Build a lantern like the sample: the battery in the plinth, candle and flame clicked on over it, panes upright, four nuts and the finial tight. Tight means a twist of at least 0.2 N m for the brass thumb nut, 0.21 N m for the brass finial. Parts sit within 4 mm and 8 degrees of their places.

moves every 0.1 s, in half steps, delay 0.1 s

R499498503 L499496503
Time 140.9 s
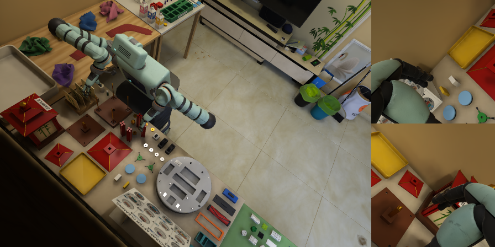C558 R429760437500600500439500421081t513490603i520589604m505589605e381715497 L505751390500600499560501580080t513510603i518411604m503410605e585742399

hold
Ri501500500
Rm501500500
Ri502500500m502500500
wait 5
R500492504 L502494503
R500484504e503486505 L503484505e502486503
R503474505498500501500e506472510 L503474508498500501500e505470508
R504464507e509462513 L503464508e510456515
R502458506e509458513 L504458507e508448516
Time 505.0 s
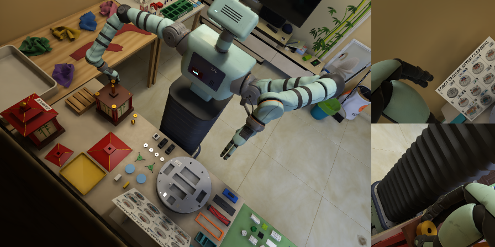C558 R449781476501600500599499484017t512522604i519550606m505553605e464694519 L580671330500600499561501579080t513510603i518411604m503410605e663623377

Re527548520
Re531556518
Re531560511
Re532560506
R502498499500518500500e534548512
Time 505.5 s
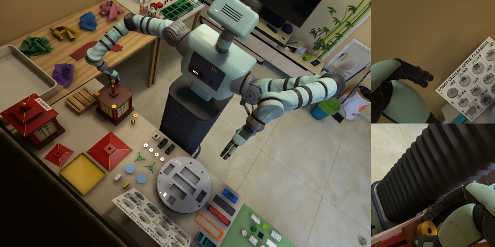C558 R449781476501600499599499484016t512522604i519550606m504553605e471706523 L580671330500600499561501579080t513510603i518411604m503410605e663623377

R502498496500558500500
R504498495500588500500
R502498496500598500500e558506553
R502498496498598501500
R501498494498600501500
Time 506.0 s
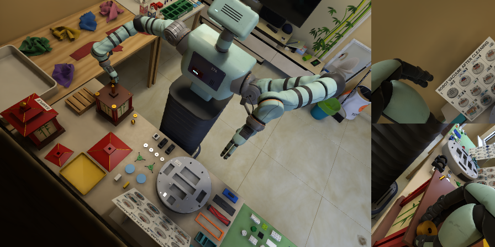C558 R449781476500600499559499419016t512522604i519550606m505553605e486713535 L580670330500600499561501579080t513510603i518411604m503410605e663623377

R500498493500600500500
R498498494500600500500
R497498495498598501500e560498535
R498498497498598501500e558508524
R498500494498598501500e569538508
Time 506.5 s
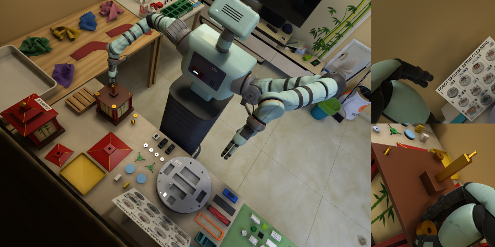C558 R449781475500600500468500405016t512523604i520550606m505553605e503713545 L580671330500600499561501579080t513510603i518411604m503410605e663623377

R497500495498598501500
R495498496498600501500
R495498496501600502500
R493498497501598502500
R493498497501598502500
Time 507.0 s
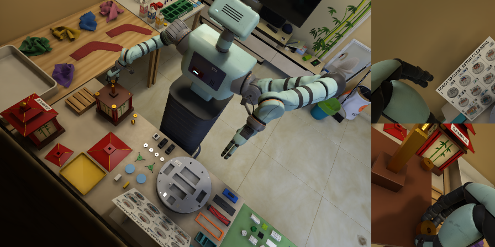C558 R448781475499600499404499471017t513522604i520550606m505553605e526738530 L581671330500600499561501579080t513510603i518411604m503410605e663623377

R494498499503580501500
R498500497503540501500
hold
R499498498500500500500
hold
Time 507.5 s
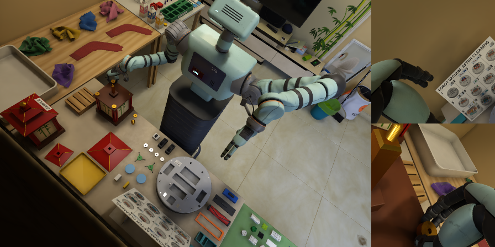C558 R448781474499600500400499508016t512522604i519550605m505553605e531748515 L580671330500600499561501579080t513510603i518411604m503410605e663623377

R497498499500498500500t500507499i500497499m500496499
R497498499500494500500t500501500i500499500m500499500
R500498500500492500500t500499500i500501500m500501500
R505498504499492498500i500502500m500502500
R504498507499476498500t500499500i500502500m500503500
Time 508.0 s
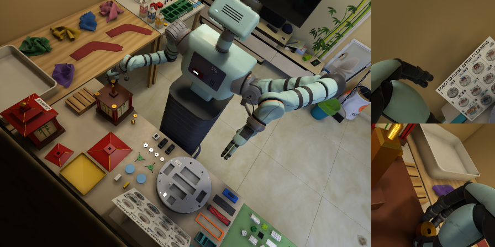C558 R448781475499600500400499503020t512520604i520552606m505555606e531747518 L580671330500600499561501579080t513510603i518411604m503410605e663623377

R503498505500438500500t500497500i499502500m500502500
R501498502500412500500t500493499i500510499m500507499
R501498502499404498500t500494500i500511499
R501498502499402498500t500498500m501505500
R502498499499400498500t500501500i500503500e391370563
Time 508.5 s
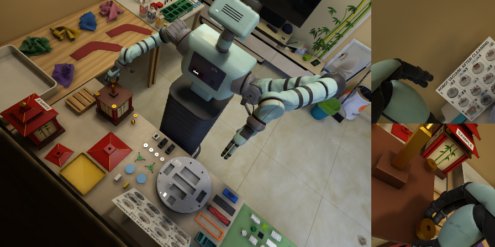C558 R449781475500600501426500432035t512514604i520563605m505562605e514723543 L580671330499600499561501579080t513510603i518411604m503410605e663623377

R500498500499402498500i500499500e390384528
R498496501499404498500
R497494499497404499500e437478479
R498494497497402499500
R501496497497402499500
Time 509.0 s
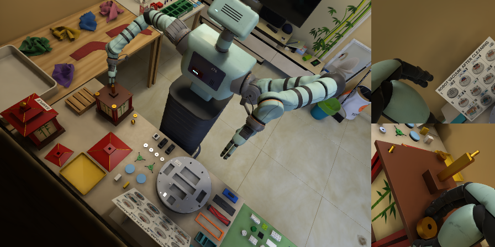C558 R448782475499600501510501401034t512516604i520562605m505562605e493708542 L580671330500600499561501579080t513510603i518411604m503410605e663623377

R501496497499402498500
R501496497500400500500
R499496498500400500500
R499496498502402499500
R502494499503402501500
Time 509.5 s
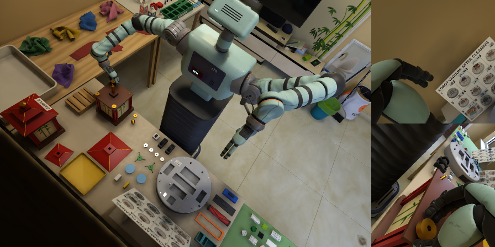C558 R448782475500600499586500450034t512516604i520562605m505562605e477710528 L580671330500600499561501579080t513510603i518411604m503410605e663623377

R502494499503420501500
R500496500502460499500
hold
R503496501
hold
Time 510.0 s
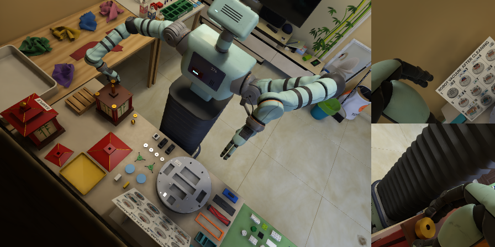C558 R448781475500600500599500484034t512516604i520562605m505562605e472710522 L580671330500600499561501579080t513510603i518411604m503410605e663623377

Rt501504500i500496500m500495500
hold
R500496500t500504500i500495500m500495500
Rt500503500i500495500m500495500
Rt500503500i500496500m500495500
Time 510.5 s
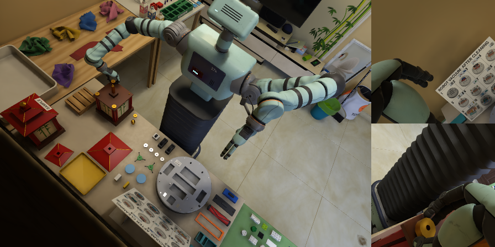C558 R448781475500600500599500483025t513520604i520558605m505557605e472710522 L580671330500600499561501579080t513510603i518411604m503410605e663623377

Rt500503500i500495500m500497500
R500498500500518500500t500503500i500501500m500500499
R500500500500558500500t500499500i500499500m500498499
R500500500500588500500t501504499i500497499m500495498
R501498502500598500500t501509498i499493498m500493498
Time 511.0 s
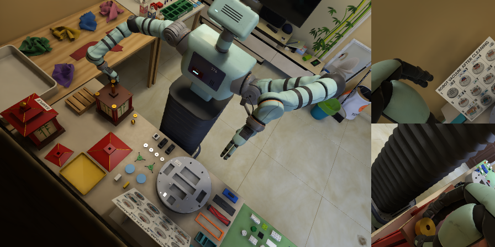C558 R448782475500600500585500447020t513522604i520555605m506554605e477710528 L580671330500600499561501579080t513510603i518411604m503410605e663623377

R501496502498600501500t502513497i499493498m499493498
R501496502498600501500
R501496502500600500500t502512497i499493498e564496552
R500496500500600500500
R500498500501600502500
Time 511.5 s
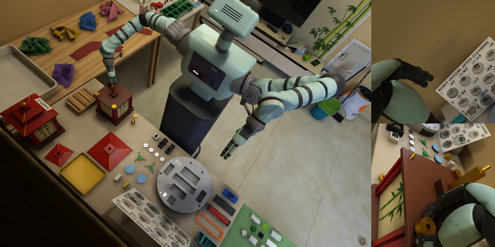C558 R448782475501600501506501400017t512524604i520554605m505553605e492708542 L580671330500600499561501579080t513510603i518411604m503410605e663623377

R501498502501598502500e539480532
R504498500498594501500e561524521
R503498498497594502500
R502496499497598502500
R502496499499602503500e613638435
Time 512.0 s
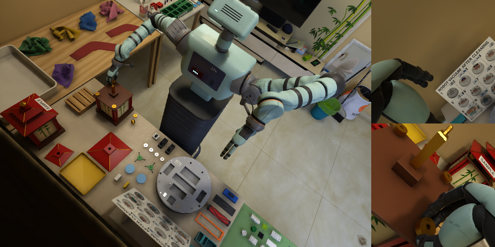C558 R448782476501600499424500435017t512524604i520554605m505553605e512720544 L580671330500600499561501579080t513510603i518411604m503410605e663623377

R501496497501602502500
R499496498501602502500
R499498498503586501500
R500498496503546501500
hold
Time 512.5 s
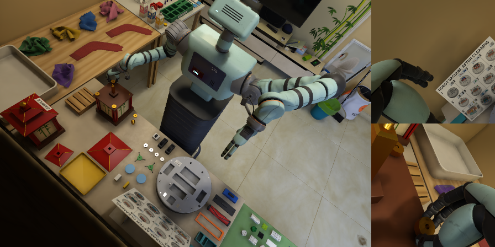C558 R448782476500600499400500507017t511523604i520554605m505552605e529745521 L580671330500600499561501579080t513510603i518411604m503410605e663623378

hold
Rt504512496
R499496498t502508498i499496499m500497499
R499496498500496500500t500501500i500499500m500499500
R499496498500494500500t499499500i500501500m500501500
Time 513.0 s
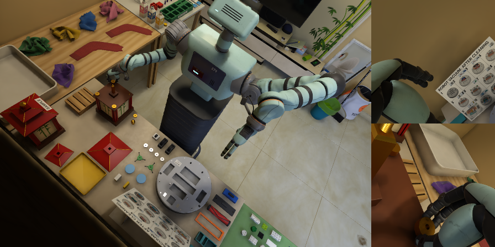C558 R448782476500600500400500506018t512523604i520554605m505553605e529745521 L580671330500600499561501579080t513510603i518411604m503410605e663623378

R501496497500492500500t500499500i500502500m500502500
R501498497500478500500t500499500i500502500m500503500
R500498500500442500500t500498500i500503500m500503500
R500498500500414500500t501494500i500506500m500507500
R501498502500404500500t501495500
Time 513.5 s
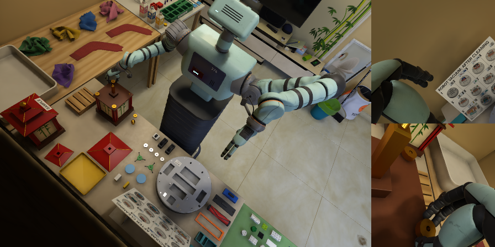C558 R448781475500600500403500474024t511520604i520557605m504557605e526739529 L580671330500600499561501579080t513510603i518411604m503410605e663623377

R501498502499402498500t501497500m501504500
R502498499499402498500m501502500
R502498499499404498500e370356516
R495496503499412498500e411418491
R492494503500416500500e461494480
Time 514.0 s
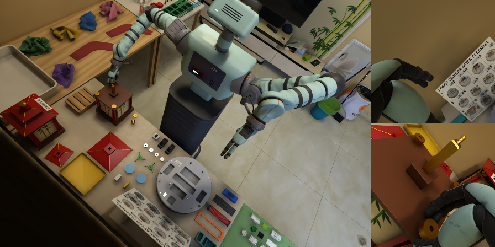C558 R448782476500600501469501405033t512516604i520562605m505562606e494702546 L580671330500600499561501579080t513510603i518411604m503410605e663623377

R501494497497410499500
R503496498497404499500
R503496498499400498500
R501496497499400498500
R499496498500402500500
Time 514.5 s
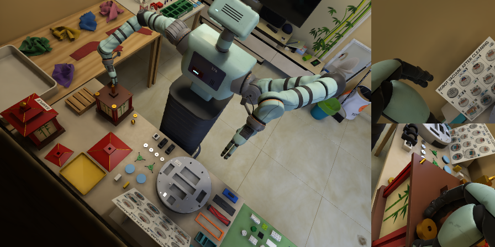C558 R449782475499600500548500412033t512516604i520562605m505562606e486707538 L580671330500600499561501579080t513510603i518411604m503410605e663623377

R499496498502402499500
R501496497503402501500
R502496499503408501500
R502496499502444499500
R500496500502480499500
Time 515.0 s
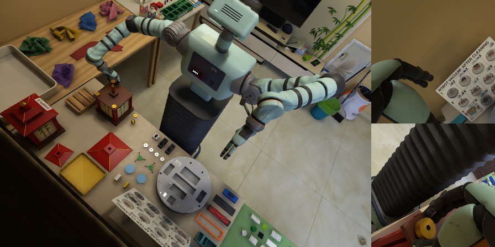C558 R448782475500600499598500482033t512516604i520562605m505562606e472709522 L580671330500600499561501579080t513510603i518411604m503410605e663623377

hold
hold
R503496501t500503500i500497500m500497500
Rt500505500i500495500m500494500
Rt500505500i500495500
